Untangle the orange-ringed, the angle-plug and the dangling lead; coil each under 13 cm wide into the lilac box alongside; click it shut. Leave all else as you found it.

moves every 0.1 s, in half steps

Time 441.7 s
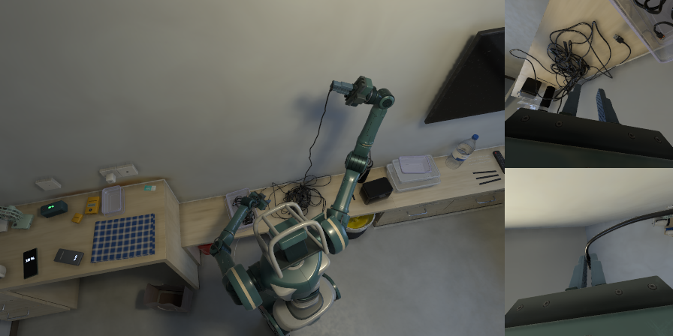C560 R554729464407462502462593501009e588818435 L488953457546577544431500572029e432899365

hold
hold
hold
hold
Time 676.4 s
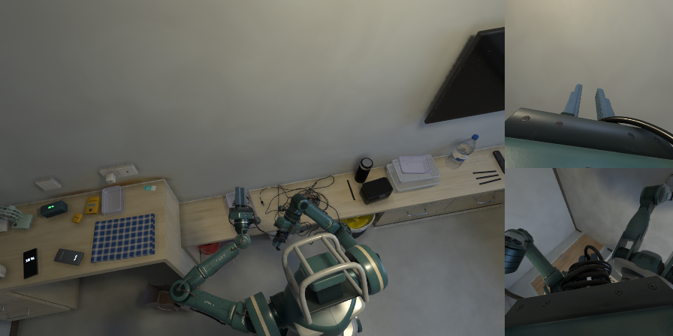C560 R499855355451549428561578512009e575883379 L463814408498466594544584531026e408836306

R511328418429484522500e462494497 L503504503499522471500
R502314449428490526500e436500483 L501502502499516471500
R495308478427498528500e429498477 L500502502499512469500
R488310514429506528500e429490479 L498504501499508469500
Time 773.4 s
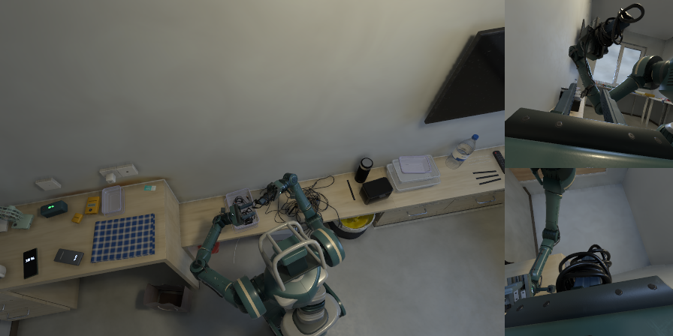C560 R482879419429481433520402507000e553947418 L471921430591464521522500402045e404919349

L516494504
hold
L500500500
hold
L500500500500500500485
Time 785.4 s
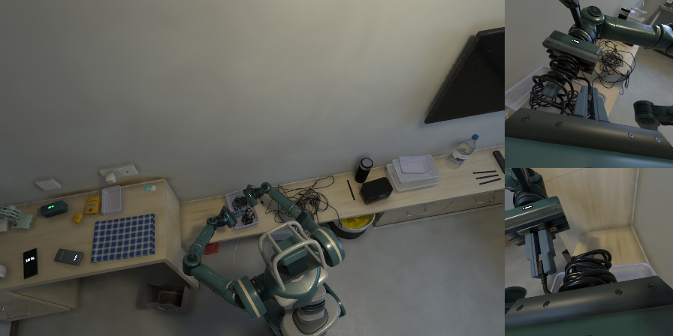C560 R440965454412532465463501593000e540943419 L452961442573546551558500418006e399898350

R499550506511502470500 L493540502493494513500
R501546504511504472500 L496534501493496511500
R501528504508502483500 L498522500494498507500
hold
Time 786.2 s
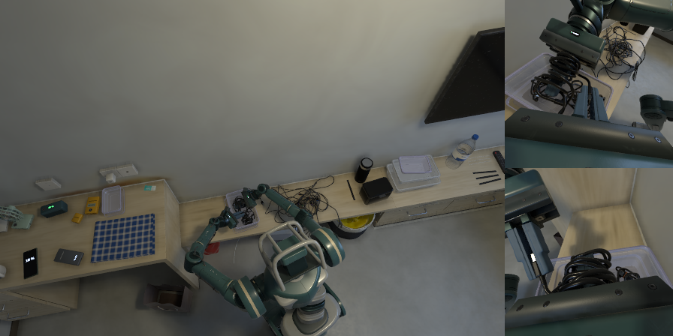C560 R439975455419550469465500594000e539941421 L451968442567554550560500420006e400898353

R500524502507502479500 L496516499497500503500
R500530502510500476500 L496522501497500505500
R501530504510500478500 L496520501497500505500
R501530504510502476500 L494520501495500505500
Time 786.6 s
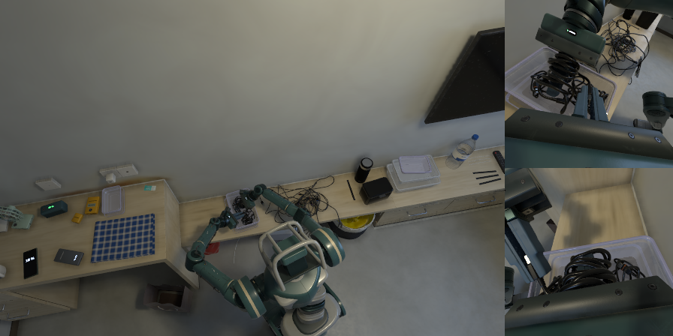C560 R439981455429565474466500594000e537939422 L450972442565557549560500420006e402898354

R501530502510502476500 L494520501495500505500
R501528502508502475500 L494520501497500505500
R501528504508502475500 L494522499497500505500
R501528504508502475500 L492522498496498507500
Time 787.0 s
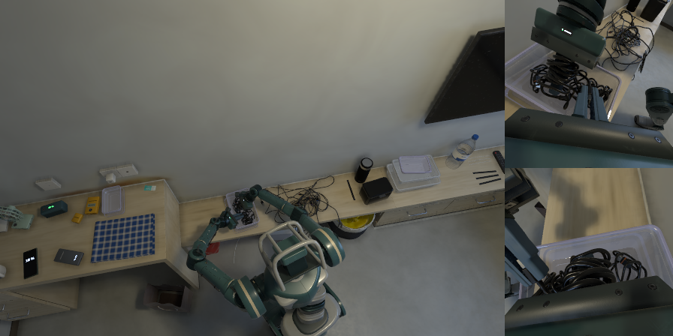C560 R439986456439577478467500594000e532935422 L449976442564561548560500420006e403899356

R501530502508500475500 L494520501494500507500
R501528502510500476500 L494518501495500505500
R501526504510502478500 L494520501497500505500
R501516502506502485500 L494514499
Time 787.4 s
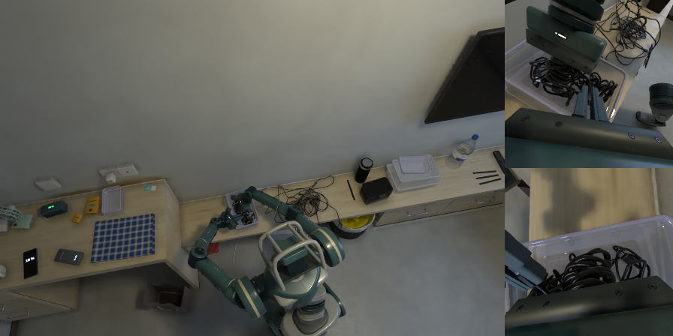C560 R440993457455588485468500595000e525931422 L447980442561565546560500420006e405899358

hold
hold
hold
R506494501 L500500502
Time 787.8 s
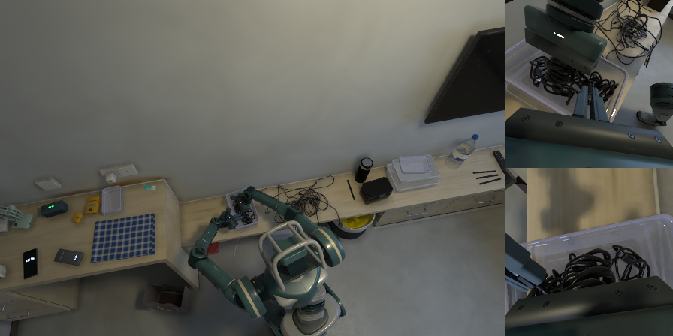C560 R440993457455588485468500595000e524930421 L447980442561565546560500420006e405900358

R510486502 L499500504
R512482503 L499500504
R510480502e517498516 L499500504
R509480504 L499500506
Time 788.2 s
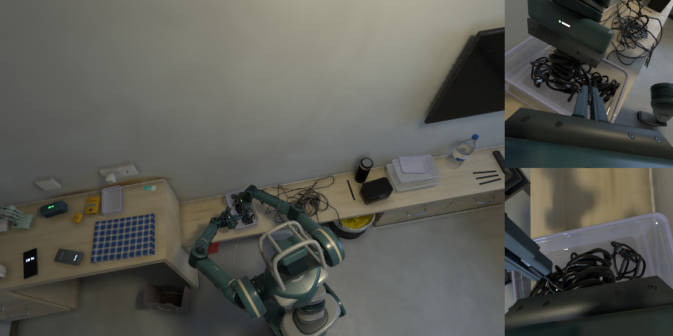C560 R442990457456588485468500595000e528931423 L447980443561565546560500420006e405900358

R509478504 L499500506
R510480502 L497502503
R509482504 L498502501
R507488504 L498502501
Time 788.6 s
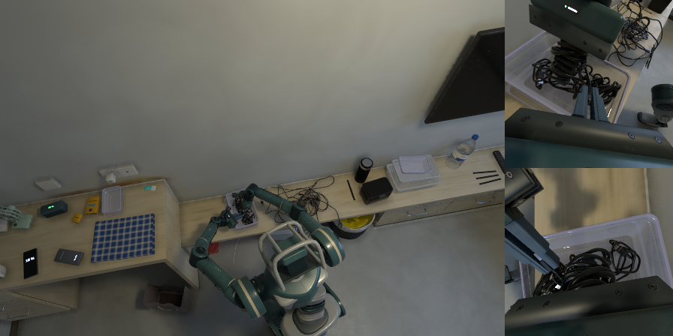C560 R443986458455588485469500595000e531931425 L447980444561564546560501420006e406901359

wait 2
L497504497498500501500
hold
R498504501500498498500 L497502495
R491512502501498496518 L497500495500500500500
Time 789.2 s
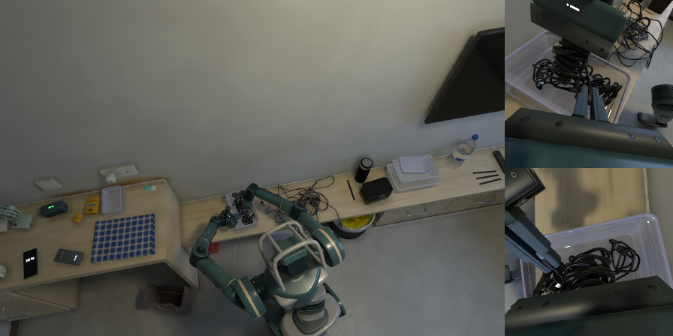C560 R444986458456588485468500595000e531931425 L447980445561564546560500420006e406901359

R490516500501498496500 L497500497500500498500
R490518500501498496500 L497500497500500498500
R490518500 L499500498500500498500
R488516499503498497500 L500500500502500499500
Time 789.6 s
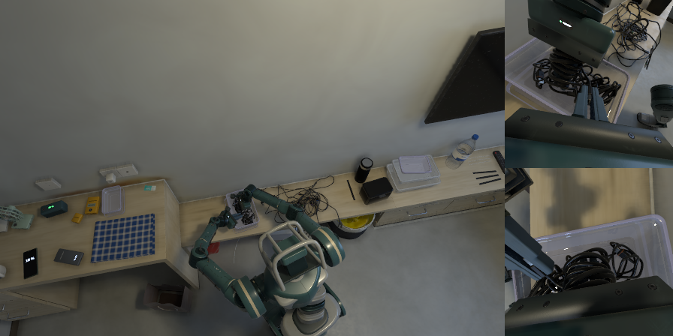C560 R441990458458589485467500595005e525929423 L447980444562563547560500420006e405901358

R494512499 L500500500
R498504500500500498500
hold
hold
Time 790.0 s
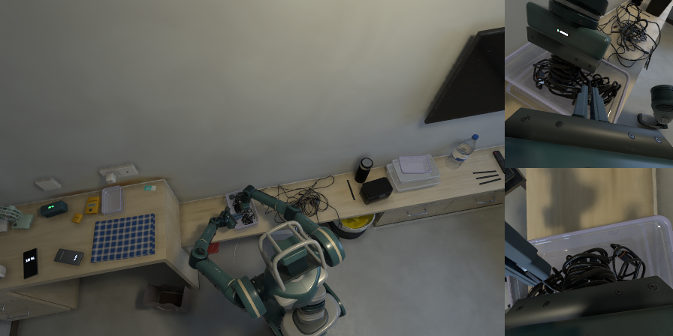C560 R440991458459590486467500594005e523928422 L447980444562562547560501420006e405902358

hold
hold
hold
hold
hold
R500500500500500500514
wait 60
R500500500500500500495
hold
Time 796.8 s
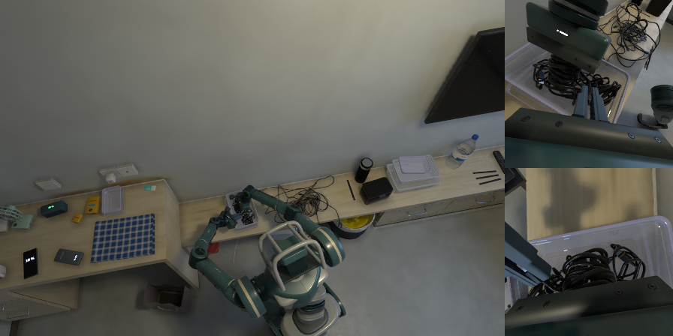C560 R440991458459590486467500595003e523928422 L447980444562562547560501420006e405902358

hold
hold
hold
hold
R504492501498504500500 L500500502
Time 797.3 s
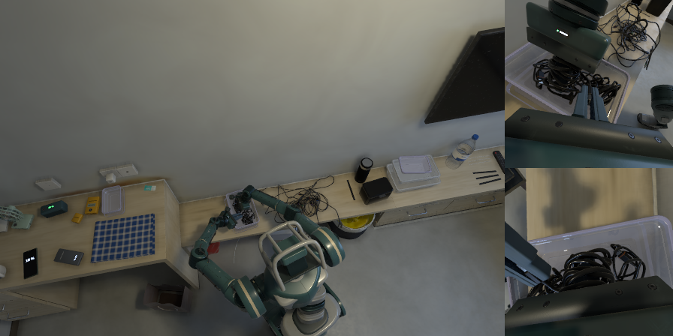C560 R440991457459590485468500595000e523928422 L447980444562563547560501420006e405902358

R506486501496510499500 L501500506
R507484504494514499500 L501500506
R506486501493514496500 L501500506
R508484502493512496500 L501500506
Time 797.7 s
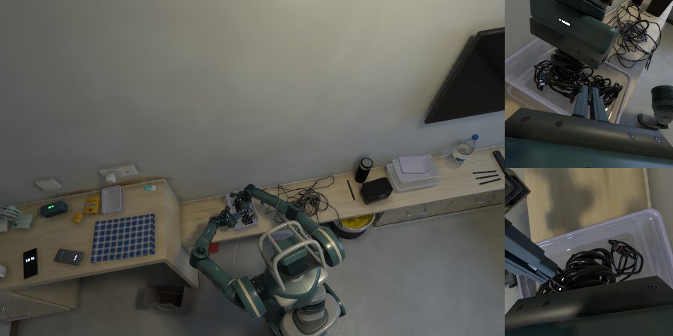C560 R442988458459590485477505597000e526928424 L447980445562562547560500420006e406902358

R508484502494512499500 L501500506
R508484502494512499500 L501500506
R506486501494512499500 L501500506
R503490503496508499500
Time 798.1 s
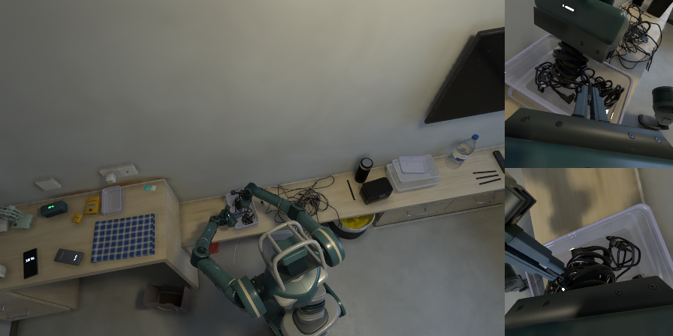C560 R443985458459590485485509598000e528929425 L447980447562562547560501420006e407902359

L500500502
hold
hold
R500498500
hold
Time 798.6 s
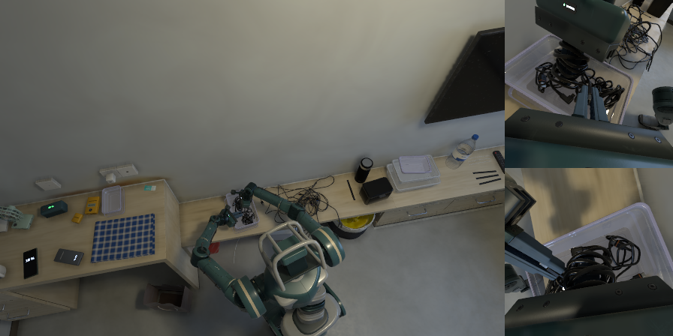C560 R443985459459590485485510598000e528929425 L447980447562562547560501420006e407902360

R500500500500502498520
R500504500501504496500
R500504500501506496500
R501504502501506496500
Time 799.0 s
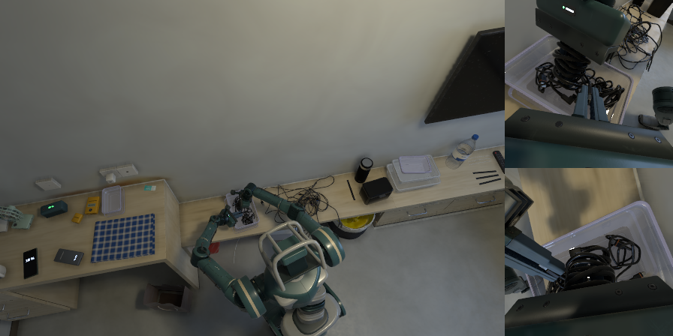C560 R443985459460591487488509599007e528929425 L447980447562562547560501420006e407902360

R501506502501506494500
R501506502503506495500
R502504500503506495495
R504504501501506494500
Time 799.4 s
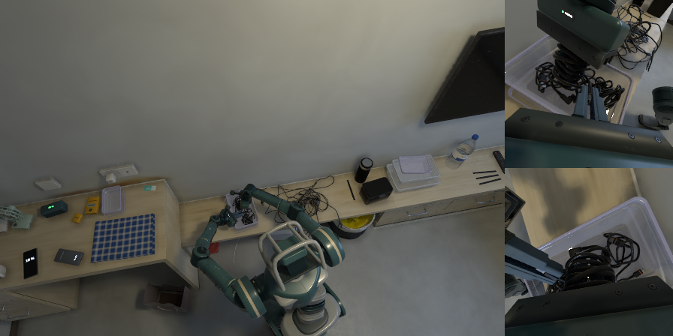C560 R444987459463592490493508599004e527929425 L447980447562562547560501420006e407902360

R502504500501506496500
R500506502501506496500
R501506502501506494500
R500504500501506494500
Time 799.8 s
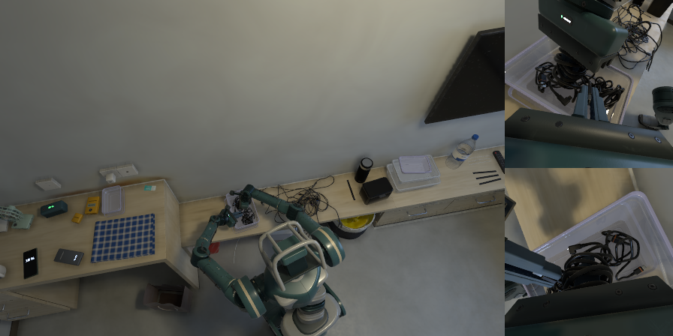C560 R444988459465593492497508600000e526928424 L447980447562563547560501420006e407902360

R500504498501506496500
hold
R500500500
hold
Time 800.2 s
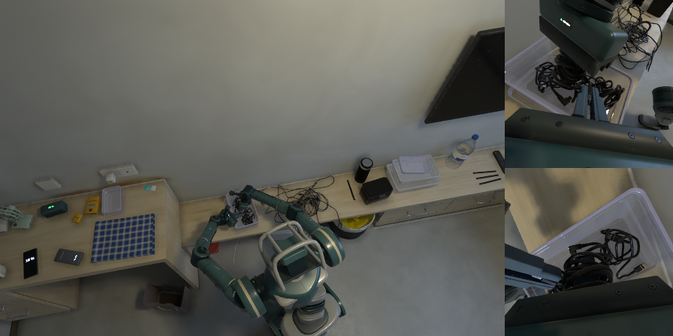C560 R444988459467594493500507600000e526928424 L447980447562563547560501420006e407902360

hold
R496504499501494504500 L500502498
R494510499500490508500 L500506498
R493512496500488510500 L501508496
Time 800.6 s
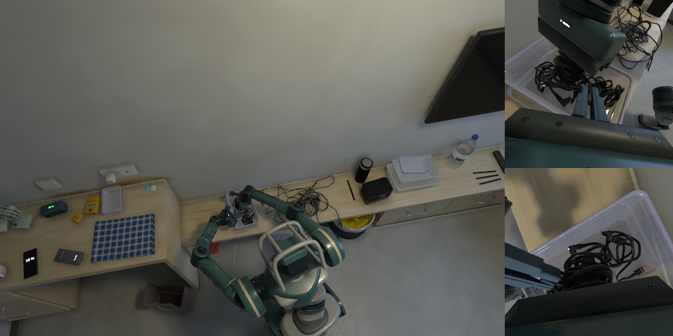C560 R443989459464593492497507600000e526929424 L447980447562563547560501420006e407903359

R493510496500488510500 L501506496
R493510496502488511500 L501506496
R492510498502490511500 L501506496500500498523
R496508499501494506500 L500506498
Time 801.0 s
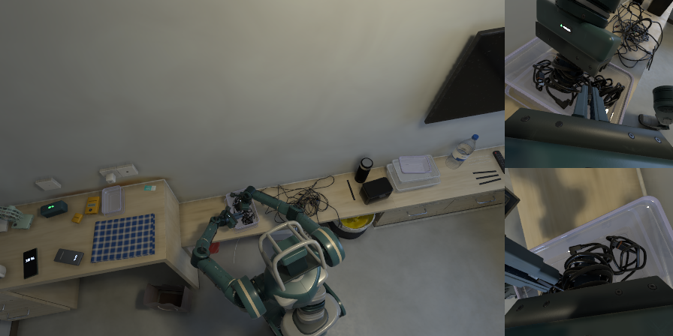C560 R442991458458590489488506599000e526930423 L447982446562562547560500420009e407904359

hold
hold
hold
hold
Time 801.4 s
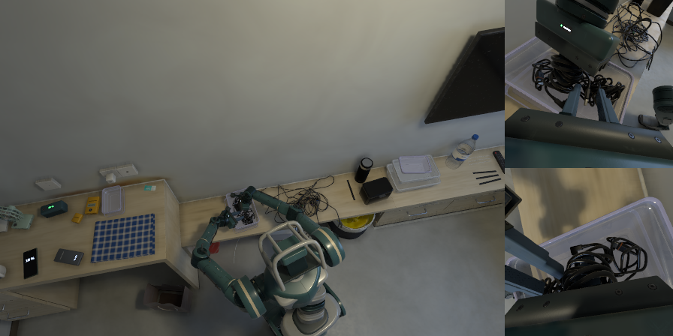C560 R441992458457590489487506599000e526930423 L447982446563562547560500420029e407904359

R500500500500498500500 L498496500500500500521
R500500500504488501500 L491488494
R498498500507480504500 L482480488
R498498500509476504500 L480476487
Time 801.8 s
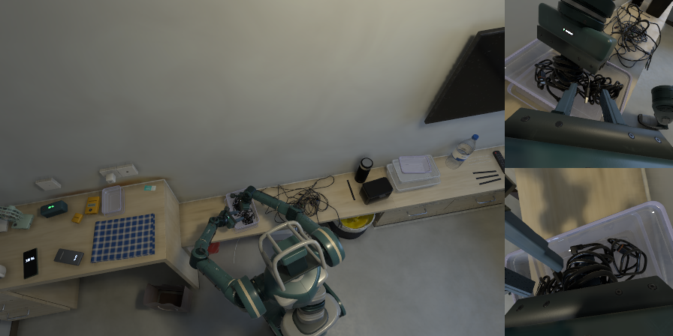C560 R441992458457590488479503598000e526930423 L445980445563562548560500420048e405902357

R500500500509474504500 L481476491500500500532
R500500500509474504500 L485482503500500498500
R500500500509476506500 L490488516504500493500
R500498500511476507500 L495494530509500490500
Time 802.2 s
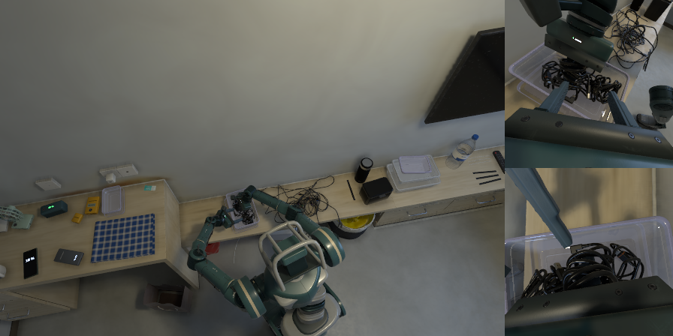C560 R441992458457589486462496592000e525930423 L442976445564560548560500420077e404901356

R500500500511474505500 L498498541512498486500
R500500498509474504500 L500500549512498484500
R500500498509476504500 L501502548512498486500
R502500500505486503500 L501502529506498491500
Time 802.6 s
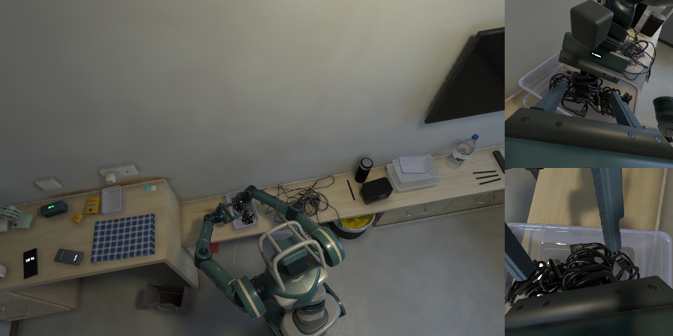C560 R441992458456589485446488583000e525929423 L442976454569549553561500421080e410911360

hold
L500500502
hold
L501502502500500500495
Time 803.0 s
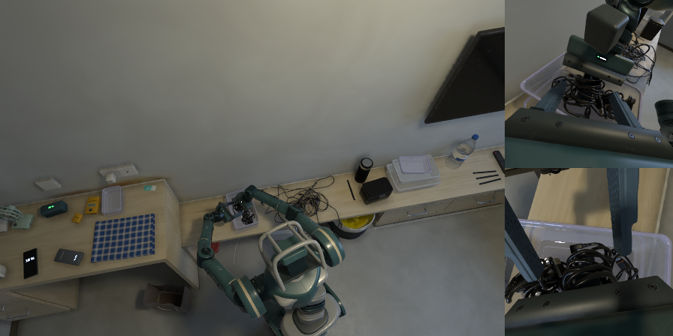C560 R441992458456588484444487582000e525929423 L442976455569548554561500421080e411912361

L507506506
L514510510
L520512513
L519512515
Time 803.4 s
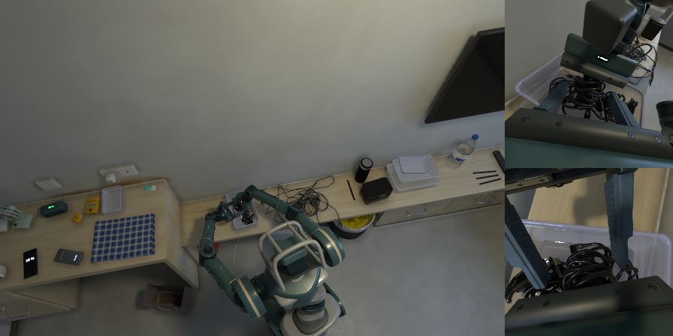C560 R441992458456588484445487582000e525929423 L445978457569548554561500421075e414914363

L519512515
L517512514
L519512515
L517512514
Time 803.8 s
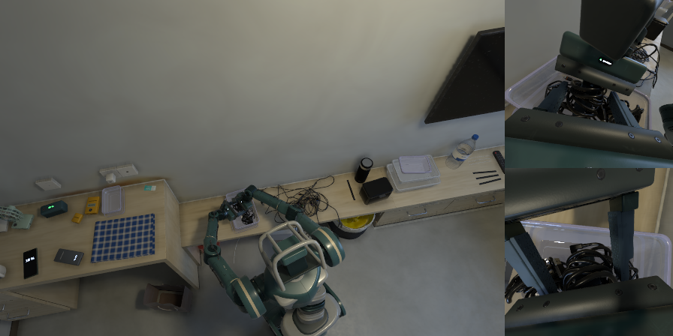C560 R441992458456588484445487582000e525929423 L448980460569548554561500421075e419917366

L510508509
hold
hold
L500500500500500500474
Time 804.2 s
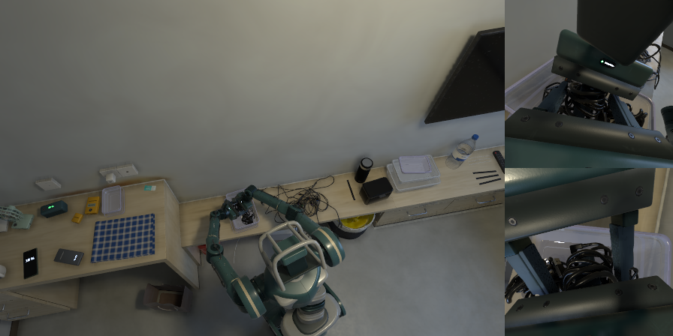C560 R441992458456588484445487582000e525929423 L450981461569548554561500421075e422918367

hold
hold
hold
hold
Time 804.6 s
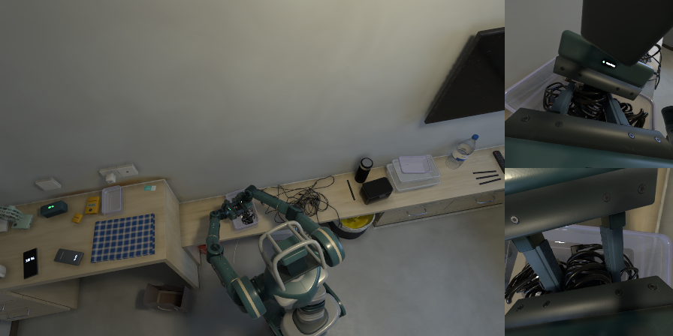C560 R441992458456588484445487582000e526929423 L450981462569548554562500421052e422918367

L502500499500500500496
hold
hold
R500498502
R501494502
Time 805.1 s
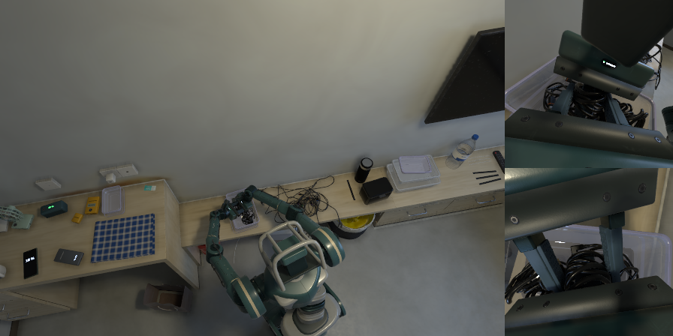C560 R441992458456588484445487582000e526930423 L450981462569548554562500421050e421918367

R503490503
R503488503 L502502499
R503486503
R505486503
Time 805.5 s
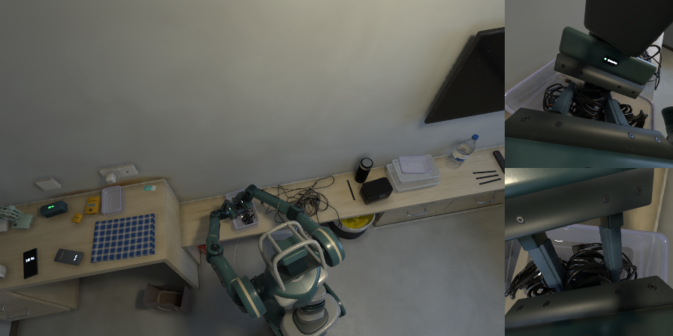C560 R442990458456588484445487582000e527930424 L450980462569547554562500421050e422918367

R506486501
R506486501
R505486503
R505486503
